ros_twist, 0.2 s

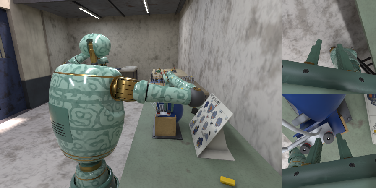R 452 -265 956, 0 0 -100, 25 -97 0, 33. L 466 355 1170, 25 -3 -97, -12 -99 0, 33. Base. Camera -455 -714 1327, 77 58 -26, 59 -80 -2

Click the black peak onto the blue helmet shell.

right_twist: {linear: {x: 0.003, y: -0.106, z: 0.117}, angular: {x: 0.00, y: 0.00, z: 0.44}}
right_gripper: {position: 0.033}
left_twist: {linear: {x: 0.000, y: 0.000, z: 0.000}, angular: {x: 0.00, y: 0.00, z: 0.00}}
left_gripper: {position: 0.033}
cmd_vel: {linear: {x: 0.000, y: 0.000}, angular: {z: 0.00}}
